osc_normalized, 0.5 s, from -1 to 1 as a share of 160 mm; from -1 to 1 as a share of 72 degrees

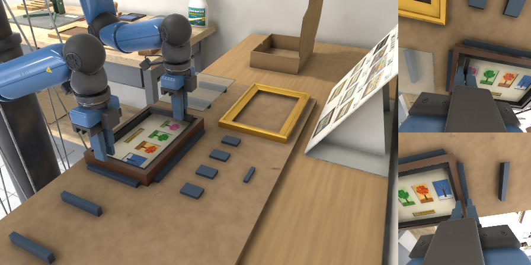R 419 -140 80, 0 0 -100, 0 -100 0, 14. L 470 101 67, 0 0 -100, 0 -100 0, 8. Base. Camera 885 -563 515, -40 74 -55, 88 47 -2

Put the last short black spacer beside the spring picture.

[0.000, 0.000, 0.000, 0.000, 0.000, 0.000, 0.70, 0.006, 0.001, -0.077, 0.003, 0.015, -0.007, 0.87, 0.000, 0.000, 0.000]
